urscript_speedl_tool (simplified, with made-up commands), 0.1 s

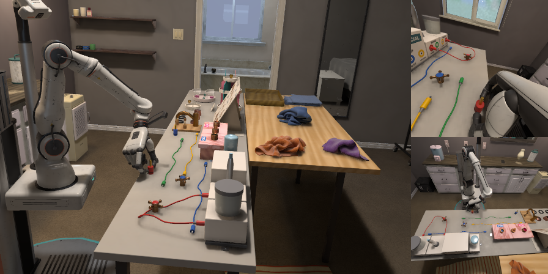R -209 661 1380, 34 93 -12, -34 0 -94, 23, tips 24 35 155, 24 97 156, 9 61 98, -13 56 85, -31 57 77. Base. Camera 672, 1 34 94, 100 -4 0

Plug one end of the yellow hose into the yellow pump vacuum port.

speedl(in_tool([0.000, 0.000, 0.000, 0.00, 0.00, 0.00]), a=5)
rq_move(210)
set_thumb([0.000, 0.000, 0.000])
set_index([0.000, 0.000, 0.000])
set_middle([-0.005, 0.000, 0.021])
set_ring([0.000, 0.000, 0.000])
set_little([0.000, 0.005, 0.021])
set_base([0.000, 0.000, 0.00])
